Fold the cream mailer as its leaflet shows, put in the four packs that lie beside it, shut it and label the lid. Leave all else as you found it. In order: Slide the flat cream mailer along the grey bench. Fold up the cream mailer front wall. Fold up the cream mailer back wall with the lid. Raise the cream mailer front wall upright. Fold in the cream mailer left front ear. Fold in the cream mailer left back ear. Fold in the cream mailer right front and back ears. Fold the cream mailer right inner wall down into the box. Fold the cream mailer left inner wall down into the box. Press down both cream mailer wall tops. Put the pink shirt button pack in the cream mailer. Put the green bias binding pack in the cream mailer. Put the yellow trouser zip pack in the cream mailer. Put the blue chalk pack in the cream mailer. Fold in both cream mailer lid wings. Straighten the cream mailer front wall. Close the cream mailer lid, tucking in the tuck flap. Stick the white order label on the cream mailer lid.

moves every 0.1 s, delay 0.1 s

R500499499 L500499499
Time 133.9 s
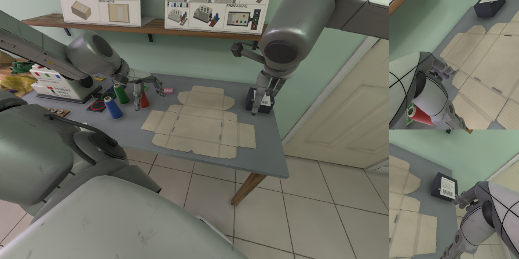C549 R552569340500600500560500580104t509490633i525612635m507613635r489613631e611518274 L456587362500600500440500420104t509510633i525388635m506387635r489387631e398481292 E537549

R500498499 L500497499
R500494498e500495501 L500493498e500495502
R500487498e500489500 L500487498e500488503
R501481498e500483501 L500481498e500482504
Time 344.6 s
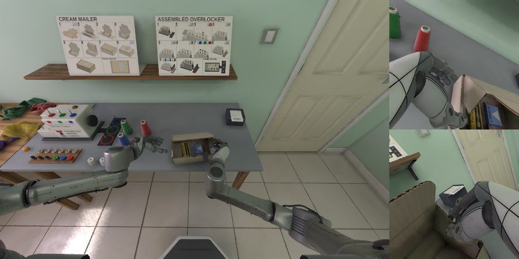C546 R525647367464542583588485545000t517542634i526560636m506555636r488550631e594638271 L458641359582555515536471411076t511495634i525403635m506403635r488402632e359583277 E500546

Rt506514495 L493492514489517496500
Rt507514495 L497494512491513498500
Rt507514495 L498495511492512498500
Rt507514495 L499495512492511498500
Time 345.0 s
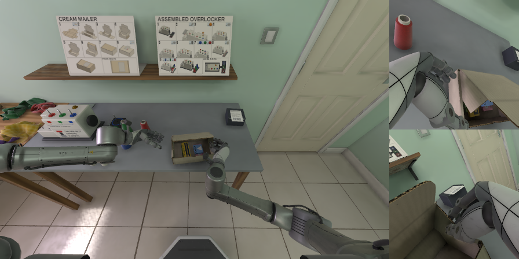C546 R525647367464542583588485545000t517542634i526560636m506555636r488549631e594638270 L456639363586550488513456411083t511499634i525399635m506399635r489399632e360565289 E500546

Rt507514495 L501495516492512499500e553431561
Rt507514495 L504494523492514500500e567443562
Rt507514495 L506494525491516500500e569467555
Rt507514495 L511495526490516499500e561492543
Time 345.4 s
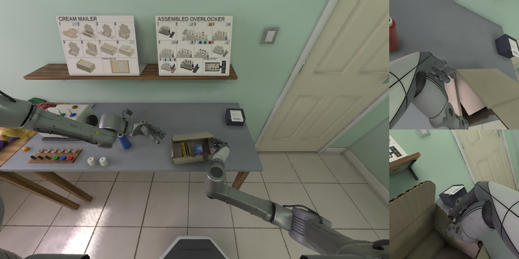C546 R525647367464542583588485545000t517542634i526560636m506555636r488549631e594638270 L456637369584544468496446416083t511499634i525399635m506399635r489399632e379539311 E500546

Rt507514495 L523498530491514500500e554514535
Rt507514495 L535500536494510501500e550529531
Rt507514495 L544504534498504502500e544529524
Rt507514495 L546506528502499502500
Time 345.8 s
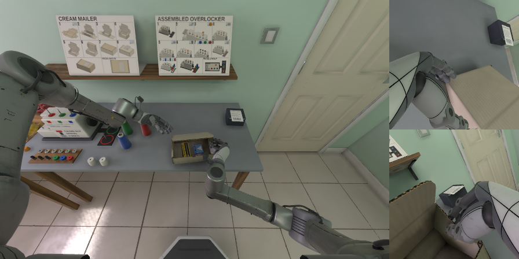C546 R525647367464542583588485545000t517542634i526560636m506555636r488549631e594638270 L464636381576538447480437425083t511499634i525399635m506399635r489399632e401542327 E500546

Rt507514495 L543508520505495503500
Rt507514495i499495498 L537508513506494503500
Rt507514495 L522505506504495502500
Rt507514495 L508501501
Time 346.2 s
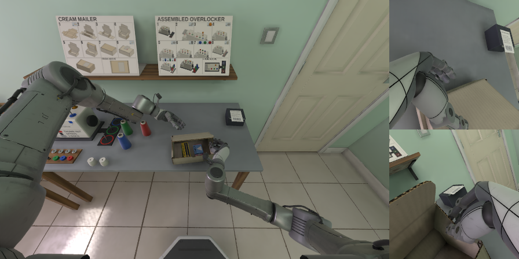C546 R525647366464542583588485545000t517542634i526560636m506555636r488549631e594638270 L483640391576544452485439422083t511499634i525399635m506399635r489399632e414548332 E500546

Rt507514495
Rt507514495
Rt508519492i498492497m500493496 L502501498
Rt509530485i497485494m500489494r500498499 L511506492
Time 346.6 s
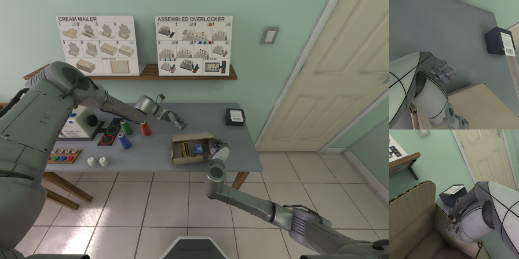C546 R525647366464542583588485546000t517542634i526560636m506555636r488549631e594638270 L484640392577544453487440421083t511499634i525399635m506399635r489399632e414548332 E500546

Rt510539478i496480491m499486492r500497498 L521511484
Rt510538478m499485492 L524513482
Rt508530485i495485494m497488493 L522512483
R500498499t503510497i494496499m497496498r500501501 L513507488501499500500
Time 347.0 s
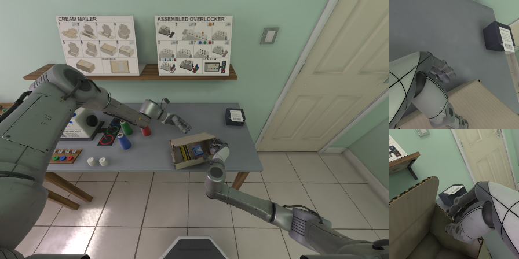C546 R525647366464542583588485545000t518544633i532557635m508556636r488546629e594638270 L492645386577544454487440421083t511499634i525399635m506399635r489399632e415551332 E500546

R500497499t500498501i496502501m501499500r500502501 L505502493502499500500
Ri498502500m502499499r500502501
Rt500498500i499502500m501499499r500502501
Rt500498500m500500499r500502500
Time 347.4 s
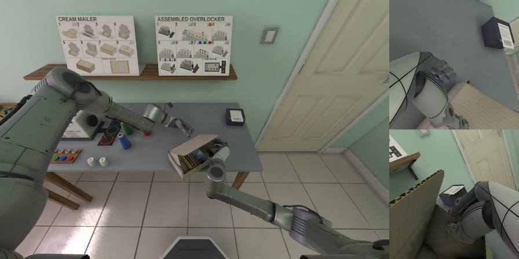C546 R525647366464542583588485546000t517543634i527560636m507558637r488548630e594638270 L494646384577545455488441420083t511499634i525399635m506399635r489399632e413551332 E500546

Rt499496500i500503500m500502499r500504500
Rt499492500i500506500m500508499r500508500
R501498495t498489500i499509499m500513499r500513501
R505493477t498489500i499510499m499513499r500515501 L501500498502500500500
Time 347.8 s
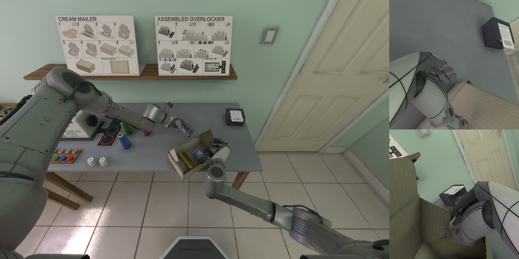C546 R525647366464542583588485546008t517538634i527564636m507561636r488552630e594638270 L494646384577545455488441420083t511499634i525399635m506399635r489399632e413552331 E500546

R508487458t499493501i499507500m499507500e514503476 L501500497503500501500
R508483450t500498501i499503501r500511501e515503473 L501500495504500501500
R504481453501499499500i499500500e511503477 L501499495504499501500
R495481463503497490500t500501500r500505500e505501491
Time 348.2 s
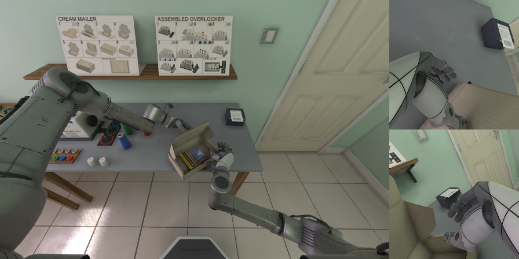C546 R527643353464543583588485546029t515528634i525573636m506573636r488568631e598639261 L494647384577547457488444418083t511498634i525399635m506399635r489399632e411552331 E500546

R484481475505494480500e500498507 L500499499501500500500
R476482487507491471500e496495522 Lt500501499
R470482493509489466500e494493530 L500500500
R468482496509488465500e494491535
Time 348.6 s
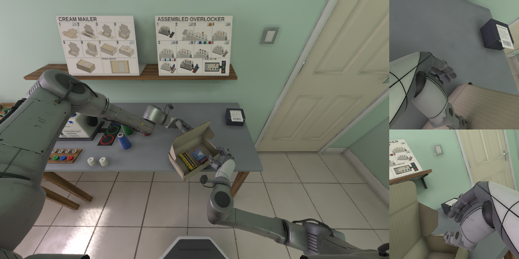C546 R521634341470547583573456552028t515529634i525572635m506573636r488573631e598638265 L494647384577549458489446417083t511499634i525399635m506399635r489399632e410553331 E500546

R468481497509488465500e494488536
R469482497509488465500e495486536 Lt500500501
R470482498509488464500e496484537
R470481498508488464500e496482537
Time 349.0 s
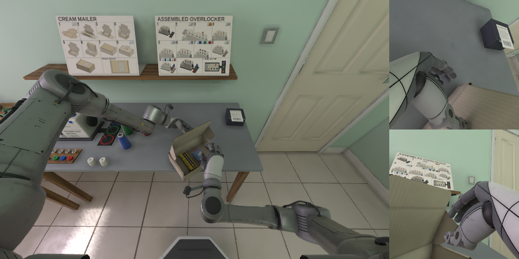C546 R510628340480549585539424553028t515529634i525573635m506573636r488573631e596635275 L494647384577548458489446417084t510499633i525399635m506399635r489399632e410553330 E500546

R473481499508488467500e497481535
R483488499505492479500e499486523
R494495499
hold
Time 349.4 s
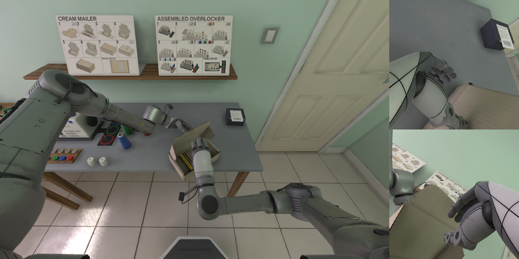C546 R500622340489547588494412547028t515529634i525573635m506573636r488573631e594628288 L494647383577548458489446417084t510499634i525399635m506399635r489399632e410552330 E500546

hold
R506512502487493496500t500502500i500499500m500498499r500498500 L496494510502501500500
R513525506474486491500t500503499e537476505 L491490523505503501500
R517533510468483490500t501508498i500497499m500497499e544464511 L489487529506504501500
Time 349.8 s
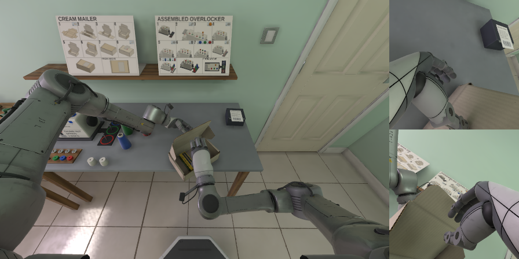C546 R501624340487553584491415552027t515529634i525572635m506573636r488573631e597627288 L494646385577549458488447416084t510499634i525399635m506399635r489399632e411552331 E500546

R516534511468484490500t500501500i500499500m500499500e540458516 L489487528506504501500
R517528507467484489500t500503500i500499500e536451520 L488487528506504501500
R518520500467484488500t500507498i500496499m500499499e531444525 L487486528506504501500
R514517497467486486500t500498500i500500501m500500501e518441534 L488487528505504501500
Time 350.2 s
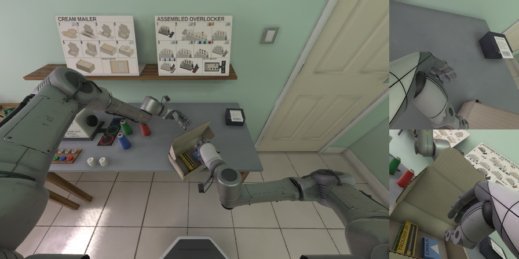C546 R508640343483589542461455580021t516534634i525570635m506570635r488571631e616605296 L487641399573554458483454413084t510499634i525399635m506399635r489399632e417552332 E500546

R509518499469489484500i500501501m500500501e501444540 L489487526505503501500
R504523502474491485500m500501501e489456537 L493492516504502501500
R502527504479493487500e484472528
R501530503488496493500t500499501e487494513
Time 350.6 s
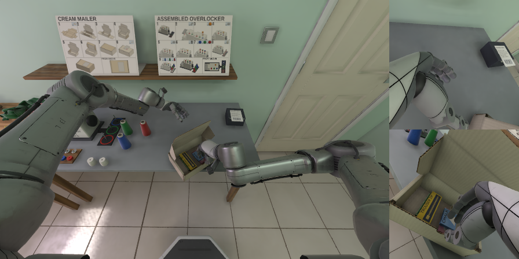C546 R512649341497600505444494583022t516532634i525570636m506570636r488571631e615590307 L484637408570558458480459411084t510499634i525399635m506399635r489399632e420554333 E500546

R501529501t500500501i500497500m500497500r500499500
R501519499t501504501i500494500m500494500r500495500
R500507499t501505500i500494500
Rt501506500i500494500m500494500r500495500
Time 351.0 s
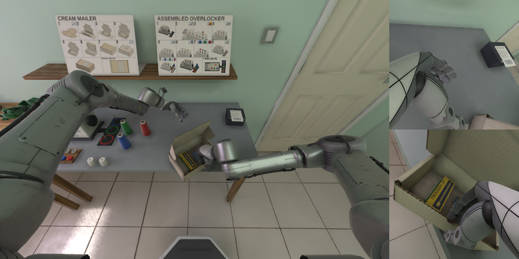C546 R513660342504600494441507581020t515532635i525568636m506568636r488570631e612591310 L484637408570558458480460411084t510499634i525399635m506399635r489399632e420554333 E500546

Rt501506500i500494500m500494500r500495500
R500499499500500499500t501505500i500494500m500494500r500495500
Rt501505500i500493500m500494500r500495500
Rt501505500m500494500r500495500
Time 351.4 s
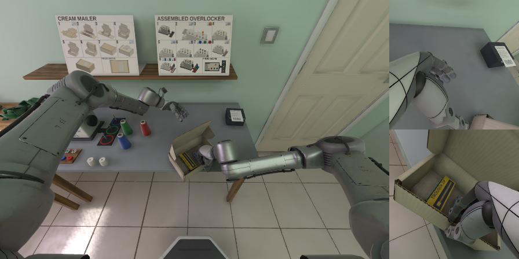C546 R512660342504600494441507581004t517540635i525560636m506560636r488562631e612591310 L484637408570558458480460411084t510499634i525399635m506399635r489399632e420554333 E500546

R500499499t501505500i500498499m500499499r500495500
Rt501507497i499494497m500497498r500493500
Rt502519492i497488495m500494496r500493500
Rt503529486i496482492m499491495r500496498
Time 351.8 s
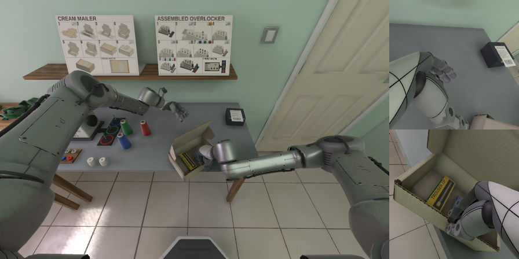C546 R512660342504600494441507581000t517541635i525557636m507558636r488556632e612591310 L484637408570558458480460411084t510499634i525399635m506399635r489399632e420554333 E500546

Rt504531485i496482492m499491495r501494497
R500499500t504531485m499492496
R499498503500502500500t503531485r500496498
R498498507500505500500t503530485
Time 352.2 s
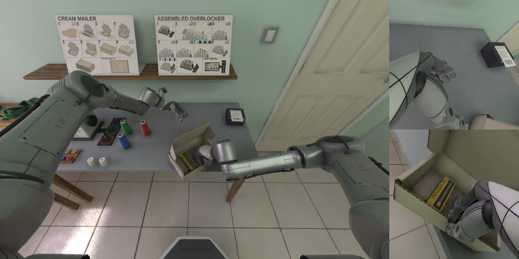C546 R512660342504600494442507581000t517542634i525556636m506556635r489555631e611591310 L484637408570558458480460411084t510499634i525399635m506399635r489399632e420554333 E500546

R495498511500510500500t503530485
R493499514500514500500t503530485
R491499515500516500500t503530486
R490499515501518500500t503530486
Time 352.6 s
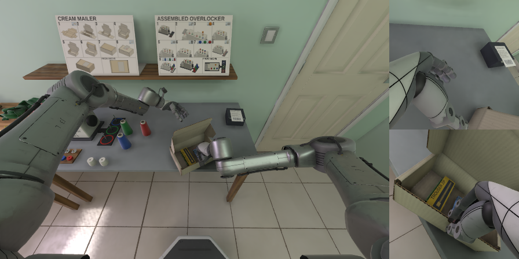C546 R510660347503600494455507589000t517542634i525556635m506556635r488556631e608593311 L484637408570558458480460411084t510499634i525399635m506399635r489399632e420554333 E500546

R489499514501519500500t503530486e476510508
R488499514500519500500t503531486
R489499512500518499500t503531486m500493497
R490499510500517499500t503531486
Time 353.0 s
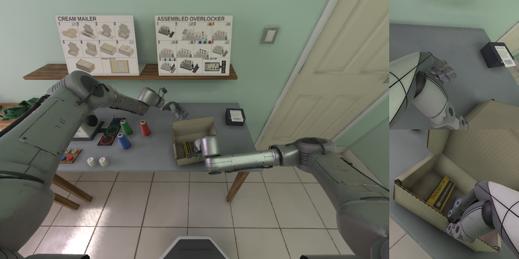C546 R505660354501600493483507598000t517542634i525556635m506556635r488556631e596599314 L484637408570558458480460411084t510499634i525399635m506399635r489399632e420554333 E500546

R491499507501514500500t503531486
R493500504501511500500t503531485
R496500501t503531485r501495498
Rt503531485
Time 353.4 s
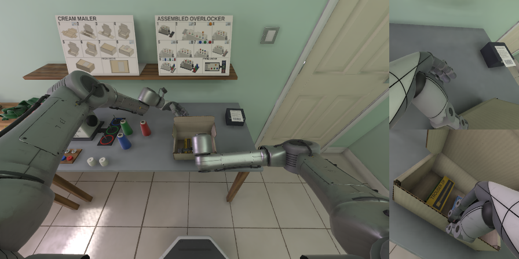C546 R502660356500600493498507600000t517542634i525556635m506556635r488556631e590603315 L484637408570558458480460411084t510499634i525399635m506399635r489399632e421554333 E500546

R500499499t503530485
Rt503530485
Rt502523490i497487495m500495497r500496498
Rt500508497i499496498m500498499r500499499
Rt500499500i500501500m500501500r500501500
hold
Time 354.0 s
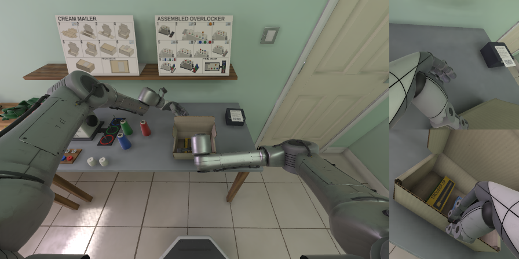C546 R502660356500600493498507600000t517541634i525556636m507556635r489556631e590603315 L484637408570558458480460411084t510499634i525399635m506399635r489399632e420554333 E500546

Ri500501500m500501500r500501500
Rt500500499i500501500m500501500r500501500
Rt500498500i500503500m500503500r500503500
Rt499494500i500508500m500507500r500509500
Rt498491500i500511500m500510500r500509500
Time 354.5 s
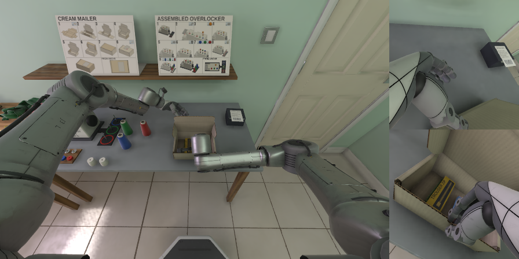C546 R502660356500600493498507600005t517539634i525559636m507559635r489559631e590603315 L484637408570558458480460411084t510499634i525399635m506399635r489399632e420554333 E500546

Rt498490500i500512500m500512500r500510500
Rt499494500r500509500
hold
hold
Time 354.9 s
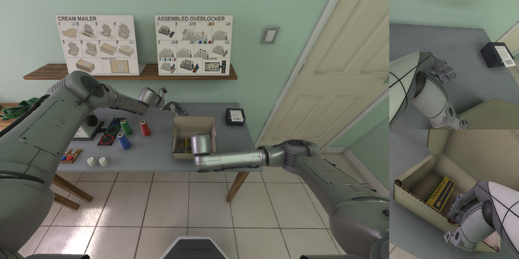C546 R502660356500600493498507600028t515529634i525572636m507572635r489572631e590603315 L484637408570558458480460411084t510499634i525399635m506399635r489399632e420554333 E500546

hold
R500495499
R500474498e500487508
R500451496503501500500e502478512
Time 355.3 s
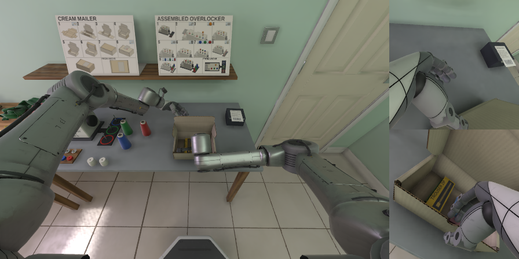C546 R502659356500600493499507600028t515528634i525573636m507573635r489573631e590602315 L484637408570558458480460411084t510499634i525399635m506399635r489399632e420554333 E500546

R499438494514501500500e502479511
R499435492526500499500e499485509
R499434493531500499500e496485510
R498435497531500500500e492483511
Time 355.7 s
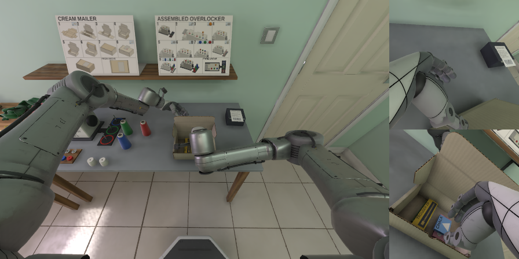C546 R502633355500598518499482598028t515528634i525573636m507573635r489573631e591595319 L484637408570558458480460411084t510499634i525399635m506399635r489399632e420554333 E500546

R497439504529500500500e491480512
R497445511528500500500e492478512
R496459524524501499500e494479511
R495473533519500499500e496482508
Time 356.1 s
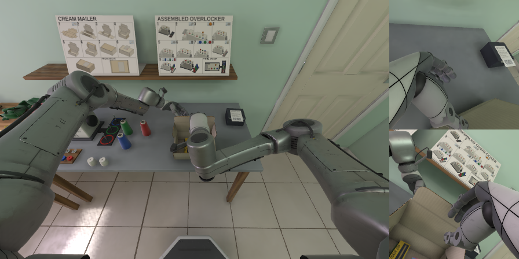C546 R501609360499583556500444583028t515528634i525573636m507573635r489573631e588587324 L484637408570558458480460411084t510499634i525399635m506399635r489399632e421554333 E500546

R496486525512500500500e499490504
hold
hold
hold
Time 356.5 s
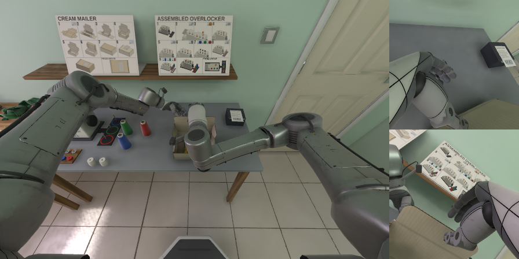C546 R499604369500574567500433574028t515528634i525573636m507573635r489573631e587582326 L484637408570558458480460411084t510499634i525399635m506399635r489399632e420554333 E500546

hold
R501507506
R501514513
R501518516
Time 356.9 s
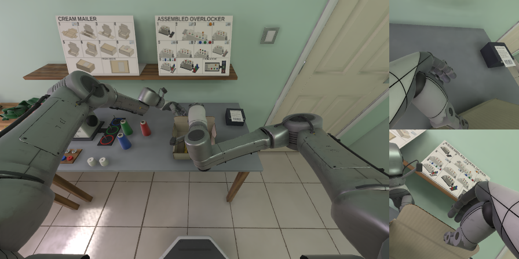C546 R499606371500574567500433574028t515528634i525573636m507573635r489573631e587583326 L484637408570558458480460411084t510499634i525399635m506399635r489399632e421554333 E500546

R501516515e501503499
R501510508
R500503502
hold
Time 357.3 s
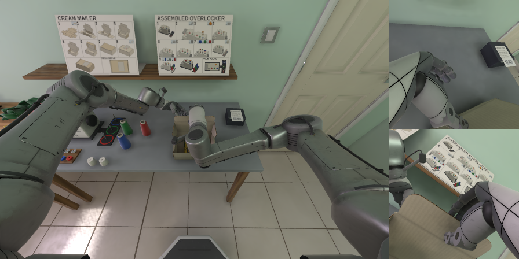C546 R499611376500574567500433574028t515528634i525573636m507573635r489573631e587584325 L484637408570558458480460411084t510499634i525399635m506399635r489399632e420554333 E500546

Rt500502500i500497500m500498500r500499500
Rt501506500i500494500m500495500r500495500
Ri500494500
Rt501505500i500494500m500495500r500495500
Rt501504500i500494500m500495500r500495500
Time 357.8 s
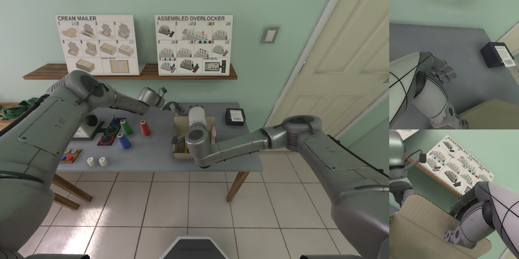C546 R499611376500574567500433574018t516534634i525567636m507568635r489569631e587584325 L484637408570558458480460411084t510499634i525399635m506399635r489399632e420554333 E500546

Rt501504500i500494500m500495500r500495500
Rt501504500i500493499m500495500r500495500
Rt501504500i500493499m500495500r500495500
Rt501504500i500494500m500495500r500495500
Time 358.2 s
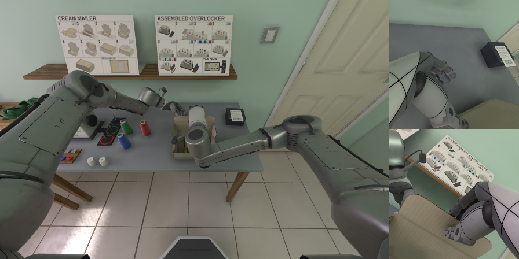C546 R499611376500574567500433574008t516538634i525560636m507563635r489563631e587584325 L484637408570558458480460411084t510499634i525399635m506399635r489399632e420554333 E500546

Rt501504500m500495500r500495500
Rt500501500i499499500m500499500r500495500
Rt501515495i497491496m500497498r500494500
Rt504530486i496483491m499493495r500496498
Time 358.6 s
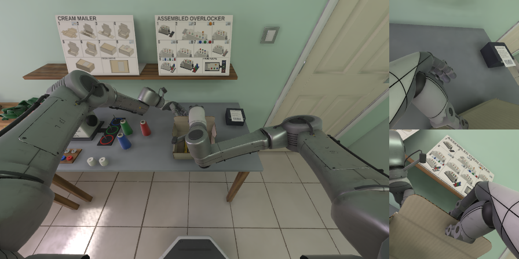C546 R499611376500574567500433574002t517539635i525557636m507558635r489558632e587584325 L484637408570558458480460411084t510499634i525399635m506399635r489399632e420554333 E500546

Rt505540478i495478488m499490494r500493497
Rt505538479r500492496
Rt505538479i492478489m499490495r500493497
Rt505537479i493477488
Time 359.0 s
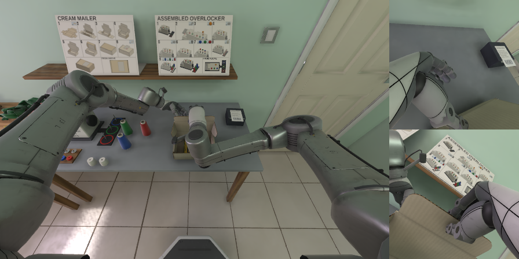C546 R499611376500574567500433574000t517543633i526555635m506557634r489557632e587584325 L484637408570558458480460411084t510499634i525399635m506399635r489399632e420554333 E500546

Rt504537480
Rt504537480
R500500495502501500500t504537480
R500503489504502500500t504537480
